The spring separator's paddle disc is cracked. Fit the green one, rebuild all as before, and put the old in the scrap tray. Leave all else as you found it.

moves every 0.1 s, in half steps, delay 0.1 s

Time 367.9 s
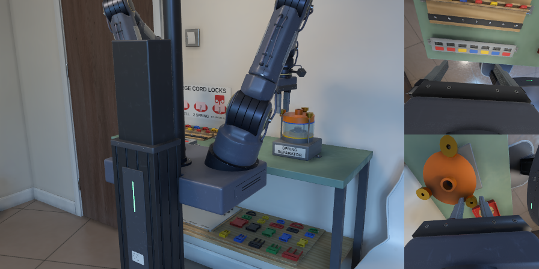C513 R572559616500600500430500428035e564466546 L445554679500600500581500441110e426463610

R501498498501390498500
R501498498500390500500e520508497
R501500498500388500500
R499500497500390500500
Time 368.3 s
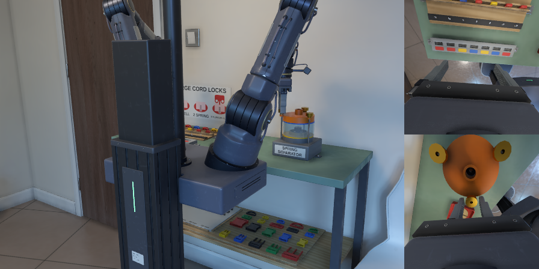C513 R572559616500600500507500400035e567467545 L445554679500600500581500441110e426463610

R499500497500390500500
R499498497500390500500
R498498499500390500500
R498500499500388500500
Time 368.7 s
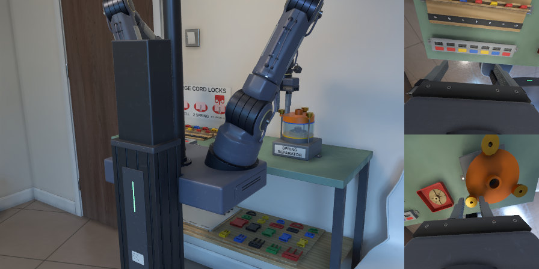C513 R572559616500600500578500437035e570468544 L445554679500600500581500441110e426463610

R501500498501390498500e521512495
R501498498501390498500
R499498497500390500500
R499498497500388500500
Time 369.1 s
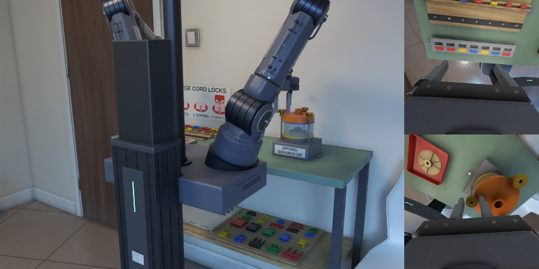C513 R572559616500600500599500516035e574471543 L445554679500600500581500441110e426463610

R501500498500392500500
R499500497500392500500
R499500497500390500500
R501498498501390498500
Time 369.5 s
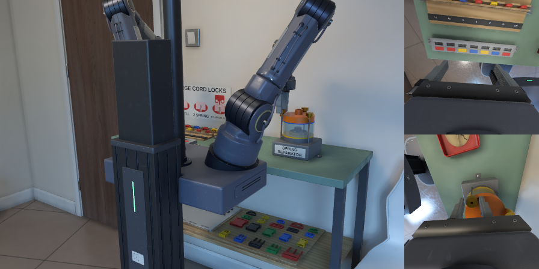C513 R572559616500600500553500585035e578473543 L445554679500600500581500441110e426463610

R501498498501390498500e525518497
R499500497500388500488
R499500497500388500500
R501498498500396500500
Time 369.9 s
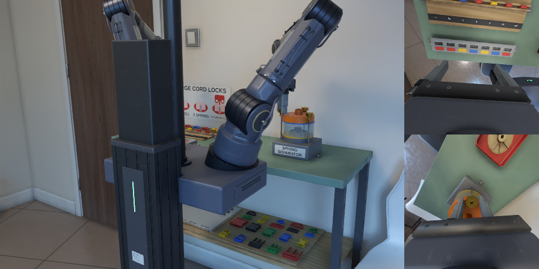C513 R572559616500600500473500596035e583477542 L445554679500600500581500441110e426463610

R501498498500438500500
R499500497500480500500
R499500497
hold
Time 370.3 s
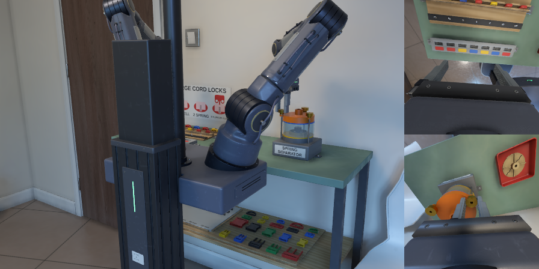C513 R572559616500600500431500572027e586479542 L445554679500600500581500441110e426463610

R499500497500500500495
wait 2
R499500497500546500500
R499500497500594500500
R499500497500610500500
R499500497500608500500e482488502
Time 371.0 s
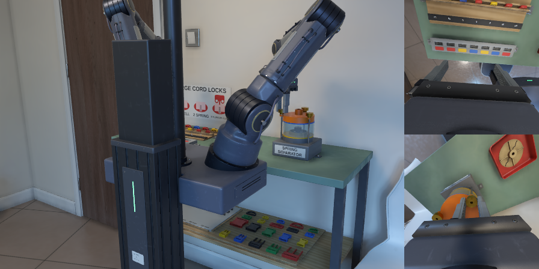C513 R572559616500600500469500595027e582476542 L445554679500600500581500441110e426463610

R499500497500612500500
R499500497500610500500
R499500497500610500500
R499500497500610500500
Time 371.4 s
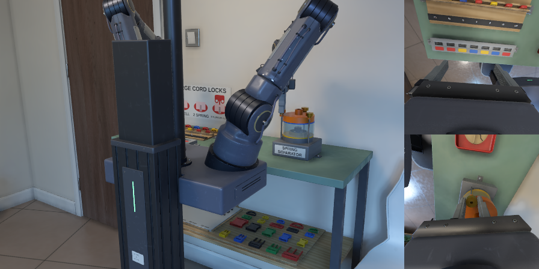C513 R572559616500600500540500591027e579474543 L445554679500600500581500441110e426463610

R499500497500610500500
R499500497500610500500
R499500497500610500500
R499500497500610500500
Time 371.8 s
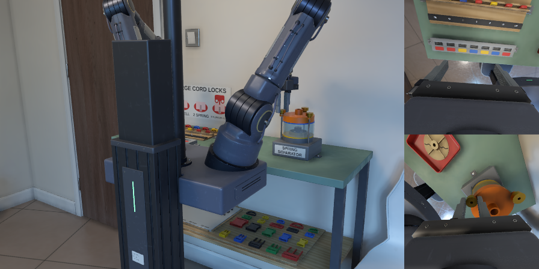C513 R572559616500600500595500531027e574471544 L445554679500600500581500441110e426463610

R499500497502610501500e490492503
R499500497500610500500
R499500497500610500500
R499500497500610500500
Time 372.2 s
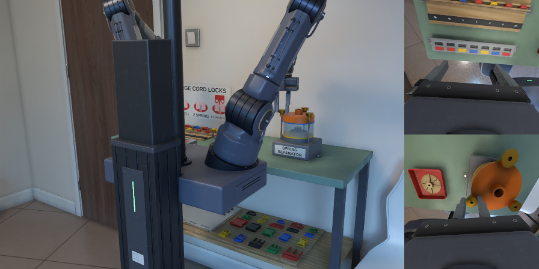C513 R572559616500600500581500441027e570468545 L445554679500600500581500441110e426463610

R499500497500610500500
R499500497500612500500
R499500497502610501500
R499500497502610501500
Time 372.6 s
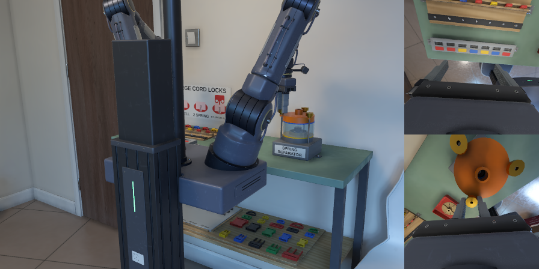C513 R572559616500600500521500402027e567467545 L445554679500600500581500441110e426463610

R499500497500612500500
R499500497500610500500
R499500497502612501500e490498503
R499500497502610501510
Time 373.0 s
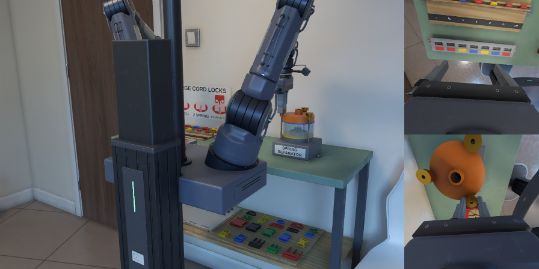C513 R572559616500600500442500419027e564466546 L445554679500600500581500441110e426463610

R499500497500612500509
R499500497500596500500
R499500497500516500500
R499498497500434500500
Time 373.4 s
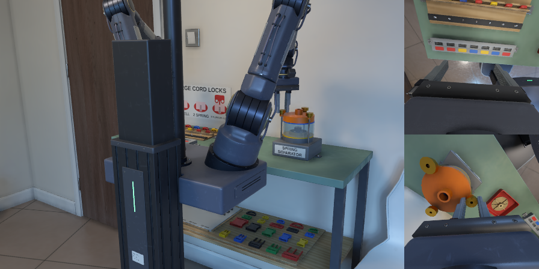C513 R572559616500600500401500485034e561465547 L445554679500600500581500441110e426463610

R501498498500396500500
R501498498502388501500
R501500498502390501500
R501500498500390500500
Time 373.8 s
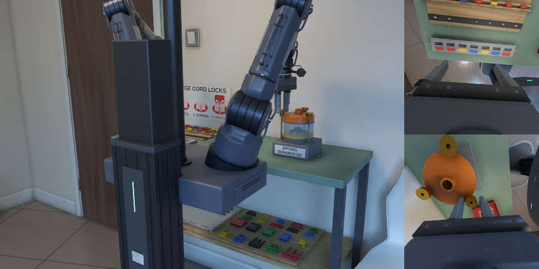C513 R572559616500600500430500428036e563466546 L445554679500600500581500441110e426463610

R501498498500392500500
R500498500500390500500e521510495
R499500497501390498500
R499500497500392500500
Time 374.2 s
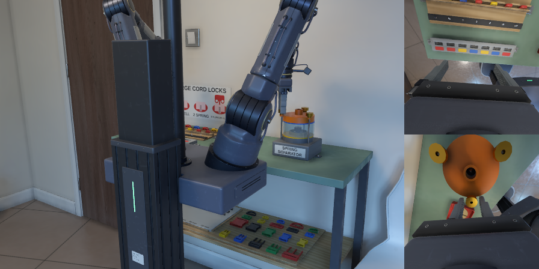C513 R572559616500600500507500400036e567467545 L445554679500600500581500441110e426463610

R499498497500390500500
R501498498500388500500
R499500497500390500500
R499500497500392500500
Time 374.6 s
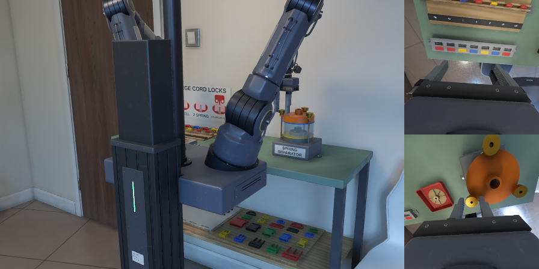C513 R572559616500600500579500438036e570469544 L445554679500600500581500441110e426463610

R499500497501392498500
R501498498501390498500
R501498498500390500500e523512496
R501498498500390500500
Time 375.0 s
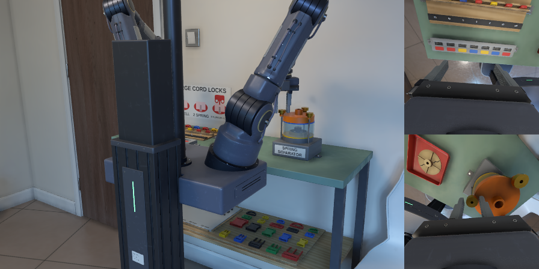C513 R572559616500600500599500517036e573470544 L445554679500600500581500441110e426463610

R499500497500390500500
R499500497500388500500
R499500497500388500500
R500498500500390500500
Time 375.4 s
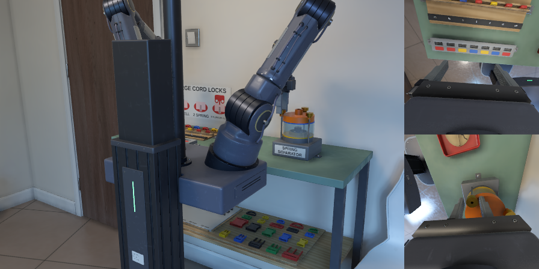C513 R572559616500600500553500585036e578473543 L445554679500600500581500441110e426463610

R499498497500390500500e525518497
R499500497501390498487
R501500498501392498500
R499498497500398500500
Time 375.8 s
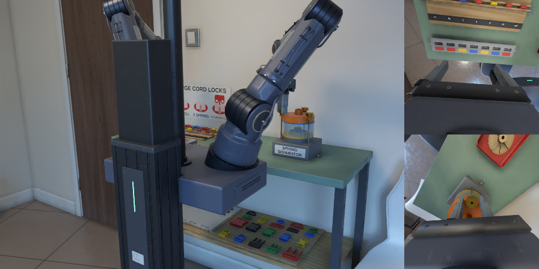C513 R572559616500600500472500596036e583476542 L445554679500600500581500441110e426463610

R499498497502438501500
R501500498500478500500
hold
hold
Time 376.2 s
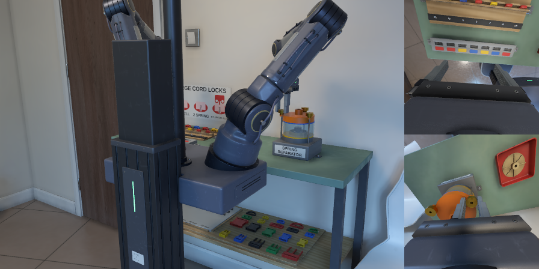C513 R572559616500600500430500572027e585479542 L445554679500600500581500441110e426463610

R501500498500502500495
hold
hold
R501500498500546500500
R501500498500592500500
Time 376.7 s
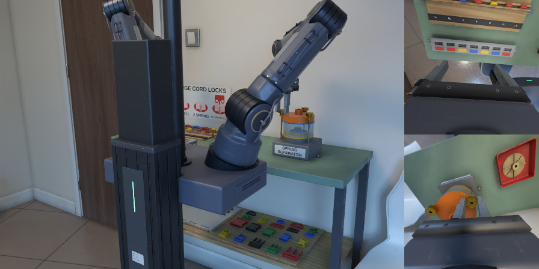C513 R572559616500600500433500575027e585479542 L445554679500600500581500441110e426463610

R501500498500612500500e482486502
R501500498500614500500
R501500498500612500500
R501500498500608500500
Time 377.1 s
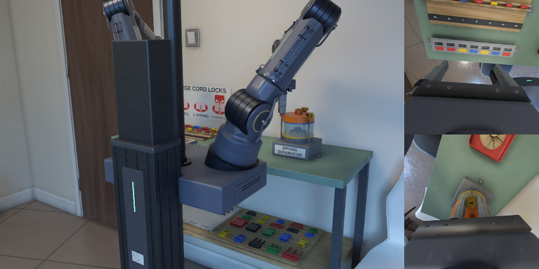C513 R572559616500600500510500599027e581475542 L445554679500600500581500441110e426463610

R501500498500608500500
R500500496500610500500
R500500496500612500500
R500500496500612500500
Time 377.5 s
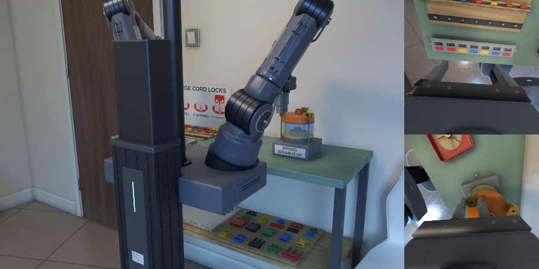C513 R572559616500600500580500560027e576472543 L445554679500600500581500441110e426463610

R500500496500610500500
R500500496500610500500
R500500496500610500500e490494503
R500500496499610502500
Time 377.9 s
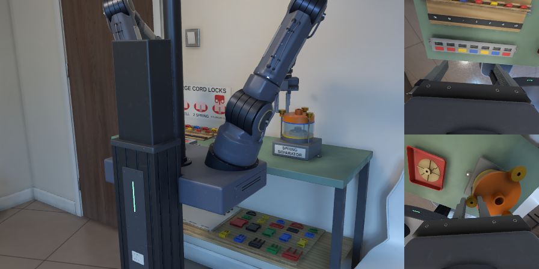C513 R572559616500600500595500470027e572469544 L445554679500600500581500441110e426463610

R498500495499610502500
R497500497500610500500
R497500497500610500500
R497500497500608500500
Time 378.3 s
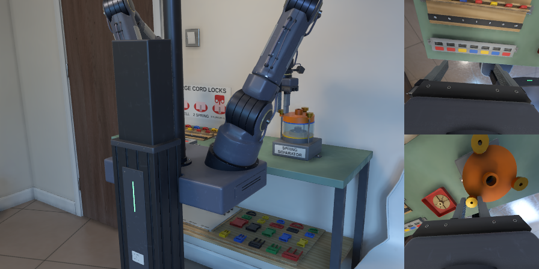C513 R572559616500600500550500413027e569468545 L445554679500600500581500441110e426463610

R497500497500608500500
R497500497502610501500
R497500497502610501500
R497500497500610500500
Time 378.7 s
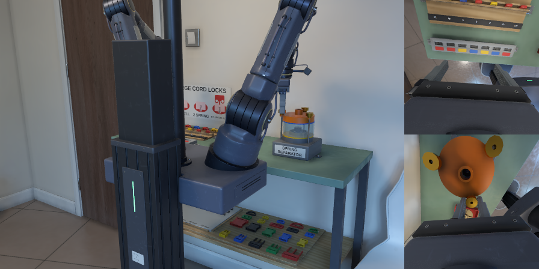C513 R572559616500600500470500405027e566466546 L445554679500600500581500441110e426463610

R496500499500610500500
R498500499500612500510
R498500499502610501509e492498503
R498500499502596501500
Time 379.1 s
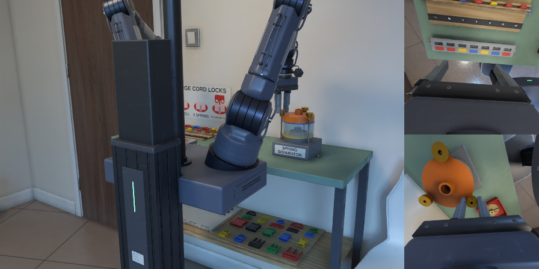C513 R572560616500600500409500459027e562465547 L445554679500600500581500441110e426463610

R498500499500516500500
R498500499500434500500
R501498498500396500500
R501498496500390500500
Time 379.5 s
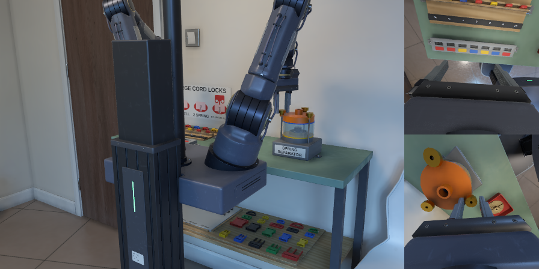C513 R572560616500600500411500454036e562465547 L445554679500600500581500441110e426463610

R499498497500390500500
R499500497500390500500
R499500497500388500500
R501498498500388500500
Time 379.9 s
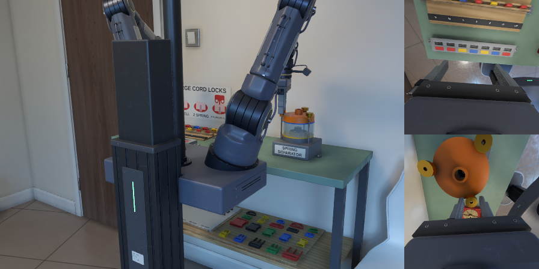C513 R572560616500600500475500403036e565466546 L445554679500600500581500441110e426463610

R501498498500390500500
R499500497500390500500
R499500497500390500500e521510495
R499500497500390500500
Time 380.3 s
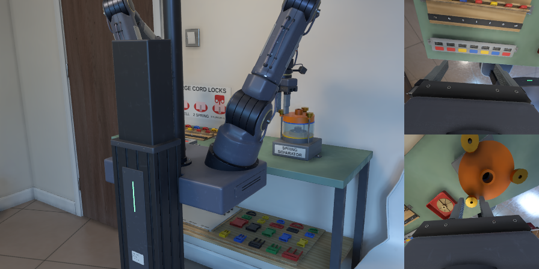C513 R572560616500600500556500417036e568468545 L445554679500600500581500441110e426463610

R501500498500390500500
R499498497500390500500
R501498498500390500500
R501498498500390500500
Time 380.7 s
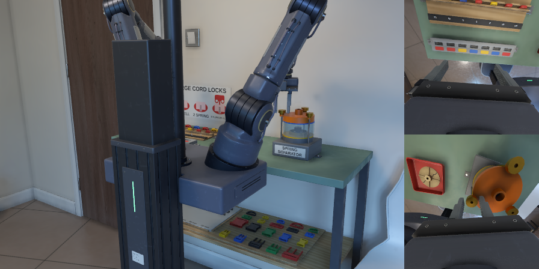C513 R572560616500600500599500485036e572470544 L445554679500600500581500441110e426463610

R501500498500388500500
R499500497500390500500
R499500497500390500500e523514496
R499498497503388499500
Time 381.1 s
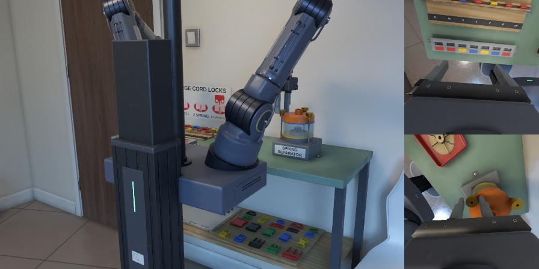C513 R572560616500600500577500564036e576472544 L445554679500600500581500441110e426463610

R499498497502390501500
R498498499500390500484
R500500500501388498500
R501500498501396498500
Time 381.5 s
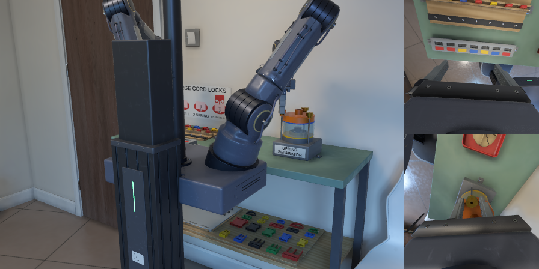C513 R572560616500600500504500600036e580474543 L445554679500600500581500441110e426463610

R499498497500438500500
R499498497500476500500
hold
hold
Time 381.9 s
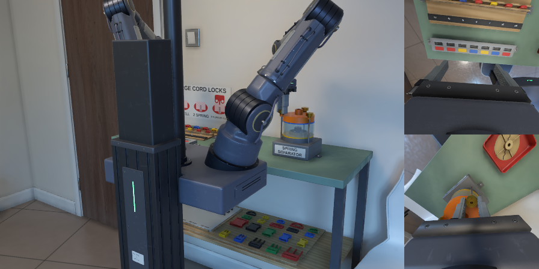C513 R572560616500600500465500594027e583476542 L445554679500600500581500441110e426463610

R499498497500502500490
hold
R499498497500500500500
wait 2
R499498497500546500500e497498501
R499498497500594500500
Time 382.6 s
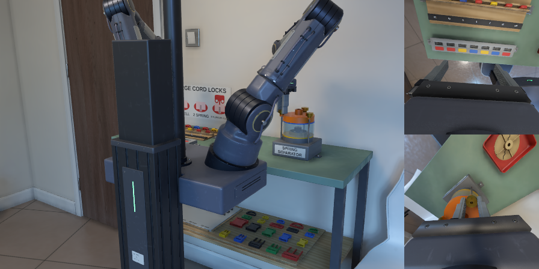C513 R572560616500600500466500594027e583476542 L445554679500600500581500441110e426463610

R499498497499610502500
R499498497499612502500
R499498497500612500500
R499498497500604500500
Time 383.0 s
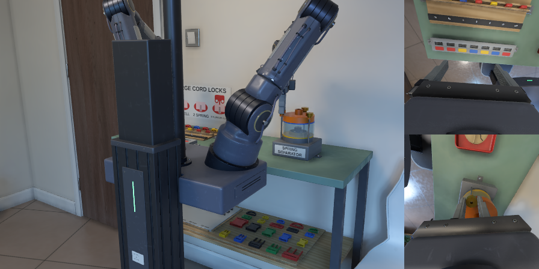C513 R572560616500600500550500587027e577473543 L445554679500600500581500441110e426463610

R499498497500578500500
R499498497500552500500
R499498497500538500500
R499498497500536500500
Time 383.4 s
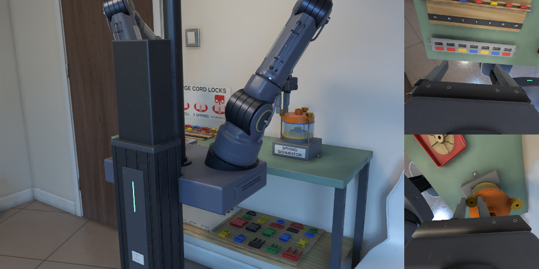C513 R572560616500600500586500552027e575471543 L445554679500600500581500441110e426463610

R499498497500536500500
R499498497500540500500
R499498497500566500500
R499498497500594500500
